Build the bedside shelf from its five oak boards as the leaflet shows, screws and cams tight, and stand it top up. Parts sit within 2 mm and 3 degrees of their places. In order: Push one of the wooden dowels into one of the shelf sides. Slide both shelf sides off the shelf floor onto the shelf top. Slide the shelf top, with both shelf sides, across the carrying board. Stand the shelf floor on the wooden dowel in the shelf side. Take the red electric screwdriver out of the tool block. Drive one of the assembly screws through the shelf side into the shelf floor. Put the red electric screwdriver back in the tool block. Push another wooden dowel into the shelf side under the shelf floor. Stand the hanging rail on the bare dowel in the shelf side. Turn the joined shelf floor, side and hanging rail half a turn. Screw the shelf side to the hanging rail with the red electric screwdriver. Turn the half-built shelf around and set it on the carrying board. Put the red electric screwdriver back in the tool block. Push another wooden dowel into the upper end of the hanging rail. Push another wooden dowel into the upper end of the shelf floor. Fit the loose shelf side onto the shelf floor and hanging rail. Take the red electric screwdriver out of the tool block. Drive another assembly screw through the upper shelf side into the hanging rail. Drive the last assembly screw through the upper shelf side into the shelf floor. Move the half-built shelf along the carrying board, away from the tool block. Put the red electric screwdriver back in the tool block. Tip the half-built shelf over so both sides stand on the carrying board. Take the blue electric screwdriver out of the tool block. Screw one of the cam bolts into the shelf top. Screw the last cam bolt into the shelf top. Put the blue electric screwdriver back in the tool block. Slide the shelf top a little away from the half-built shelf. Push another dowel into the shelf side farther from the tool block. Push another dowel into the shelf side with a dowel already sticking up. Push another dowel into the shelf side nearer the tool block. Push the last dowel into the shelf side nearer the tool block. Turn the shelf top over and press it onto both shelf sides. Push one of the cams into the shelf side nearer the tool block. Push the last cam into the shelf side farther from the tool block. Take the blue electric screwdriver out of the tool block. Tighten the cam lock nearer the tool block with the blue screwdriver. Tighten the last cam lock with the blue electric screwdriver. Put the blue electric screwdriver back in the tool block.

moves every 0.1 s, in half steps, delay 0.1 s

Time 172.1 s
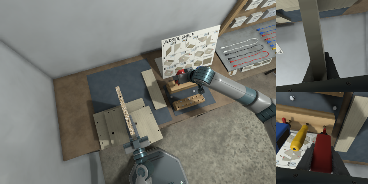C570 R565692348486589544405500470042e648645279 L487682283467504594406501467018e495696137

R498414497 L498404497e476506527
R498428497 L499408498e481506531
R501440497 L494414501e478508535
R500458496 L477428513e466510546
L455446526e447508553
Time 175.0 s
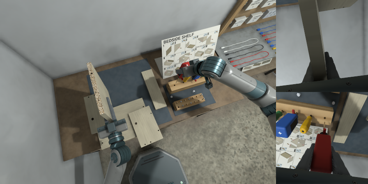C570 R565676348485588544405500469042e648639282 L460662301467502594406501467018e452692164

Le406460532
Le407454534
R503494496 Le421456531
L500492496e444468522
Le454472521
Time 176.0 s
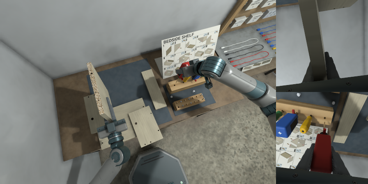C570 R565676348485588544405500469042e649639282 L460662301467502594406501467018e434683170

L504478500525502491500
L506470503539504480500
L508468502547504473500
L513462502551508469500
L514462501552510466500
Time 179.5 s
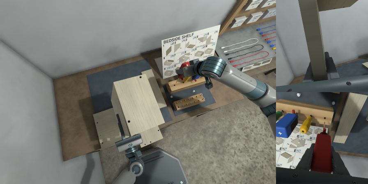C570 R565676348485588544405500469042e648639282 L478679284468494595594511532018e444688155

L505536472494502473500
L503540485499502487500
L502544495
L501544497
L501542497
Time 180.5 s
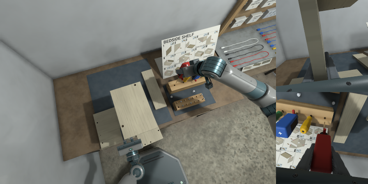C570 R565676348485588544405500469042e648639282 L479694281469500595595500531018e446689150

hold
R500496484499488498500
R502496471498474497500
R506498453497456495500
R509498442496444493500 L501500497
R511498434494436494500
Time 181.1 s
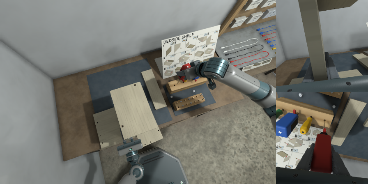C570 R565677343480589540412501453042e654637280 L479694281469500595595500531018e446689150

R512494431495432496500
R514494428496430497500
R516492427497430499500
R517494424497430502500
R518492421497430504500
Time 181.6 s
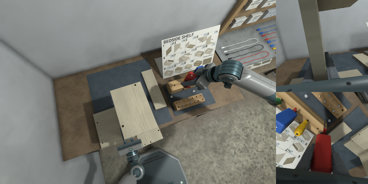C570 R569677328466591524446502416042e667631274 L479694281469500595595501531018e446689151

R517494417498430505500
R516494415500432509500
R515506420501438511500
R512522431501448511500
R507538455499466507500e516502480
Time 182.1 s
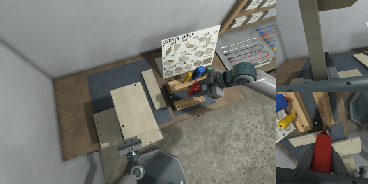C570 R573677311454589503494500400042e677627267 L479694281469500595595501531018e446689151

R502546476e505510488
R500534491e498508497
hold
hold
hold
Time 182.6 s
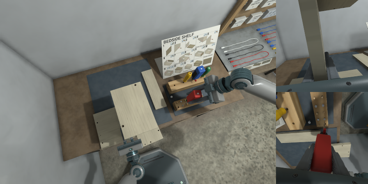C570 R573685307452588497505500400042e678629265 L479694281469500595595501531018e446688151

hold
hold
R502504499502500499500
R502512499
R502518499
R500520500502500499500
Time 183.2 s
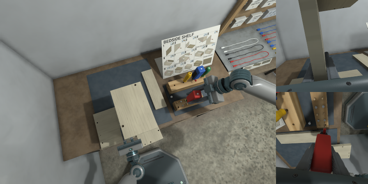C570 R574687308452588498505500400042e678629265 L479694281469499595595501531018e446689151

R500516500
R499512498
R498510497
R498510497
hold
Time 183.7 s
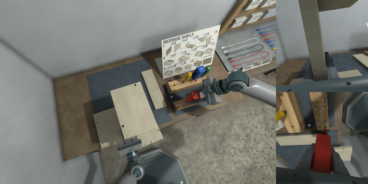C570 R573690308452588498505501400042e677631264 L479694281469499595595501531018e446689151

R498504497 L498500497499498498500
hold
hold
hold
hold
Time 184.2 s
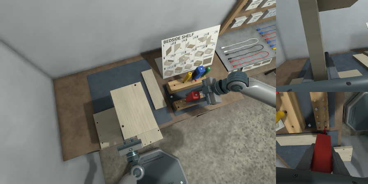C570 R573690308453588499505501400042e677631264 L479694281469499595595501531018e446689151

R499502498
hold
hold
R499502498
hold
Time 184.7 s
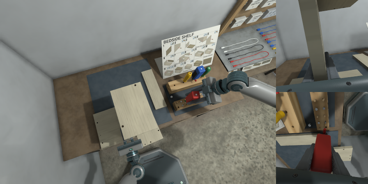C570 R574690308452588498505501400042e677631264 L479694280469499595595501531018e446689151

L499500498
R498494497
R498486497
R498478497
R499470498
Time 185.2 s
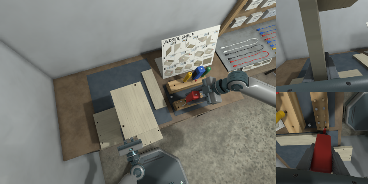C570 R574689308452588498505501400042e677630264 L479694280469500595595501531018e446689151

R498464497
R498458497
R500456496
R501456497
R499450498
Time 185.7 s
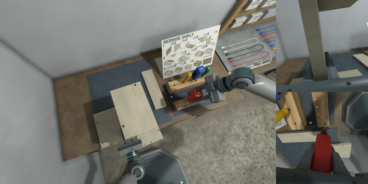C570 R574681308452588498505501400042e678627265 L479694280469499595595501531018e446689151

R498448497
R498460497
hold
hold
hold
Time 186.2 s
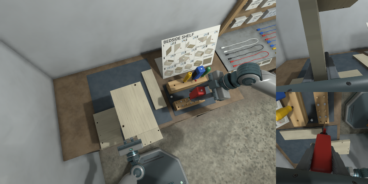C570 R574675308452588498505501400042e678625267 L479694281469499595595501531018e446689151

hold
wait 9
R498500497
R496516497
R495534496
R495548496
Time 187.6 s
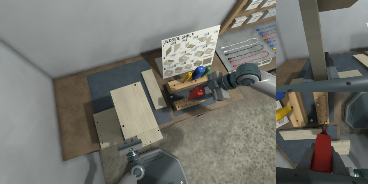C570 R573678308452588498505501400042e678626266 L479694281469499595595501531018e446689151

R497548495
R499532494
R498514497
hold
hold
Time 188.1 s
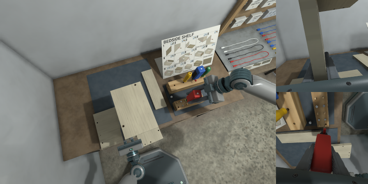C570 R573685308452588498505501400042e677629265 L479694281469499595595501531018e446689151

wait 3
R501504497
R503512496498500501500
R503518496
R503518496
R501516497
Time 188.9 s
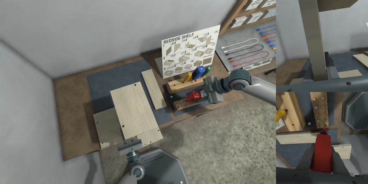C570 R573687308452588497505500400042e677630265 L479694280469499595595501531018e446689151

R500512496
R498510497
R498510497
hold
hold
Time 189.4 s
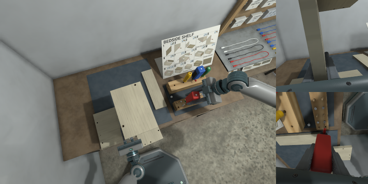C570 R573691308452588497505500400042e677631264 L479694281469499595595501531018e446689151

hold
hold
hold
hold
R498488497
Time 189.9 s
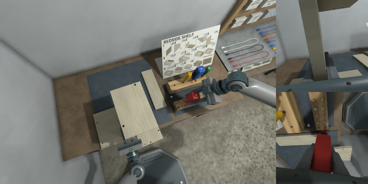C570 R573691308452588497505500400042e677631264 L479694281469499595595501531018e446689151

R498476497
R497468499501500497500
R499466498
R496476497
R498484497
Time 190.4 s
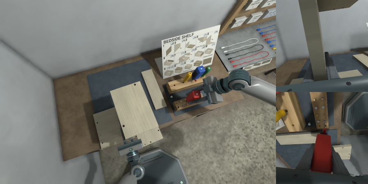C570 R573687308453588498505500400042e677630265 L479694281469499595595501531018e446689151

hold
hold
hold
hold
hold
hold
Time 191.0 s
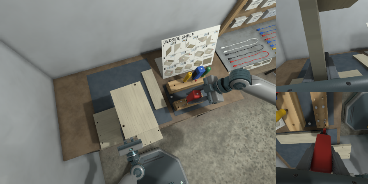C570 R573686308453588498505500400042e677630265 L479694281469499595595501531018e446689151

hold
hold
hold
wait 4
R497492499501500502500
R496488497
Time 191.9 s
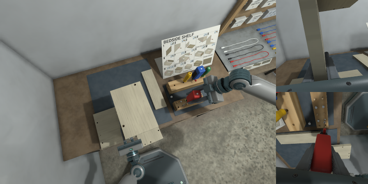C570 R573686308453588498505500400042e677630265 L479694281469499595595501531018e446689151

R496488497
hold
R499494498
hold
hold
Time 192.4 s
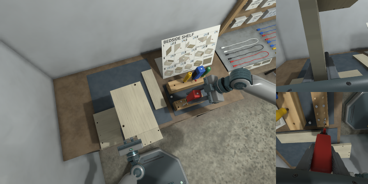C570 R573685308452588498505500400042e677629265 L479694281469499595595501531018e446689151

hold
hold
hold
hold
hold
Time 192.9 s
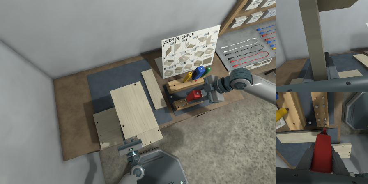C570 R573685308452588498505500400042e677629265 L479694281469499595595501531018e446689151

hold
hold
hold
hold
hold
hold
